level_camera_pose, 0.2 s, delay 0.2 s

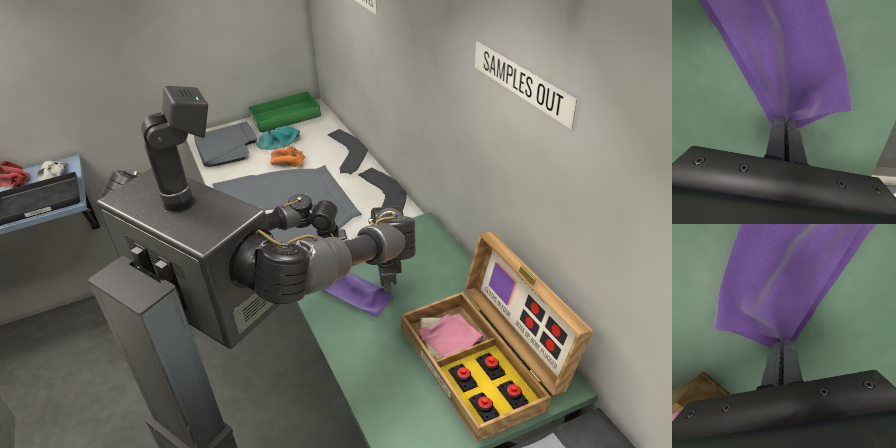R 34 1340 1377, 0 100 7, -7 -7 100, 2. L -129 1339 1506, 8 100 1, -98 8 -17, 2. Base. Camera 1376, -6 61 79, 100 9 0
R509835594500600507493493600002 L468835626508600501402508483002 B500500500

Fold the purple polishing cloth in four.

R509835594500600506493494600045 L467835627507600501402508483046
